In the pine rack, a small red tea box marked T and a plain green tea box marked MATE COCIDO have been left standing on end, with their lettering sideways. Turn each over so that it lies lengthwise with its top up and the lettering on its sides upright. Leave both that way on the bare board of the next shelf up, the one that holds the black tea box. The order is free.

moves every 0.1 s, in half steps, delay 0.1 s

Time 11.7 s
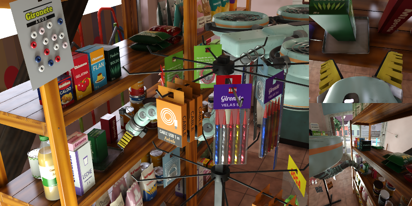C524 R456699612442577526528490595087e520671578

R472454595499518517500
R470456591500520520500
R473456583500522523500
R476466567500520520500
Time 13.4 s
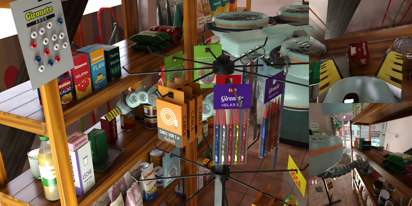C524 R443687645433562540551500586087e513663604

R473534512500496503500
R479528507
R488520506
R492508501
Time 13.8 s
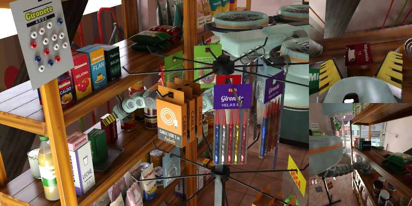C524 R438694647432562538549500587087e511662610

R497502500
hold
R501502498500500500460
R500500500500500500460
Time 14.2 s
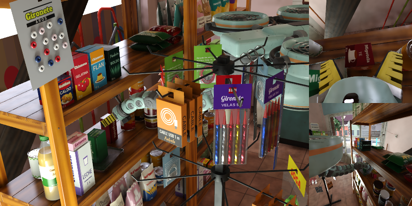C524 R437694647431562538549500587087e510661611

R500500500500498500460
hold
R500500500500500500462
hold
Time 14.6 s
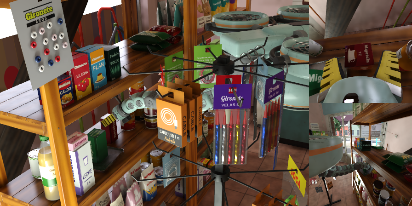C524 R437694647431562538548500588074e510661611

hold
hold
hold
hold
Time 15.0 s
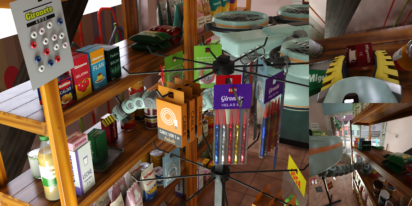C524 R437694647431562538548500587056e510661611

hold
R505496496
R511490493
R520486488503498502500
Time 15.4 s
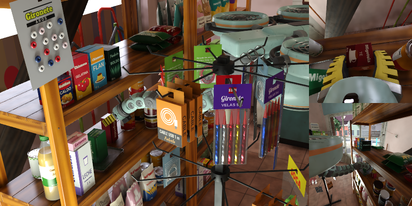C524 R438694647431562538548500587055e511662610

R527480485508496506500
R536480483514494508500
R541480484520492513500
R541482484525490517500e539536439
